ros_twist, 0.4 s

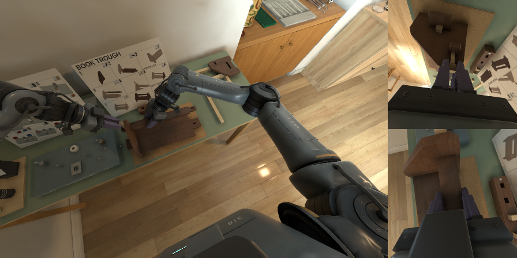R 540 81 121, 2 66 -75, 100 -2 0, 40. L 545 197 188, -6 -46 -88, 100 -2 -6, 17. Base. Camera 211 -22 703, 33 -14 -93, -39 -92 0

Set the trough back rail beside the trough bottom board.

right_twist: {linear: {x: 0.000, y: 0.000, z: 0.000}, angular: {x: 0.00, y: 0.00, z: 0.00}}
right_gripper: {position: 0.030}
left_twist: {linear: {x: 0.007, y: -0.002, z: -0.004}, angular: {x: 0.00, y: -0.01, z: 0.00}}
left_gripper: {position: 0.000}
cmd_vel: {linear: {x: 0.000, y: 0.000}, angular: {z: 0.000}}
